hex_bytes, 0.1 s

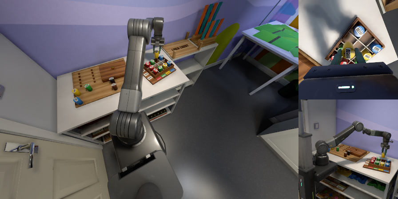R 69 571 851, 0 100 0, 99 0 -12, 40. Base. Camera 720, 0 86 51, 100 0 0

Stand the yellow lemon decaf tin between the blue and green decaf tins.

80D80E82F800800800B90800800800
